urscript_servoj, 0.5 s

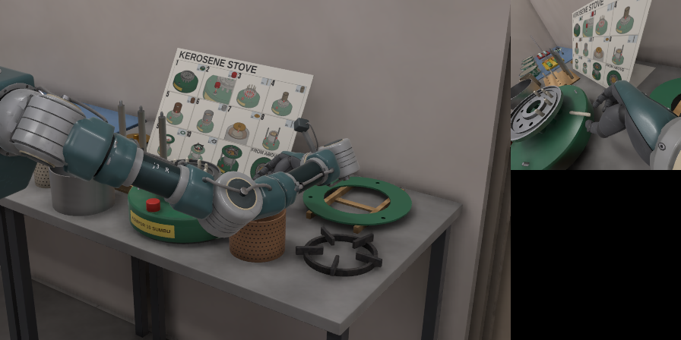R joints 50 37 -30 49 108 -89 -20, 590 -215 84, -47 67 -58, 82 57 -1, 18, tips 15 22 125, 15 68 126, 7 44 74, -10 40 66, -21 39 59. Torso joints 616. Base. Camera -759 -1161 840, 75 53 -40, 58 -81 1
servoj([0.8707, 0.6543, -0.5189, 0.8614, 1.8858, -1.5499, -0.3564])
rq_move(206)
set_thumb([0.015, 0.022, 0.125])
set_index([0.015, 0.068, 0.126])
set_middle([0.007, 0.044, 0.074])
set_ring([-0.010, 0.040, 0.066])
set_little([-0.021, 0.039, 0.059])
set_torso([0.616])
set_base([0.000, 0.000, 0.0000])

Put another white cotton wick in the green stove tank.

rq_move(226)
set_thumb([0.015, 0.027, 0.125])
set_index([0.015, 0.064, 0.125])
set_middle([0.006, 0.044, 0.074])
set_ring([-0.010, 0.041, 0.066])
set_little([-0.021, 0.039, 0.060])
set_base([0.000, 0.000, -0.0001])
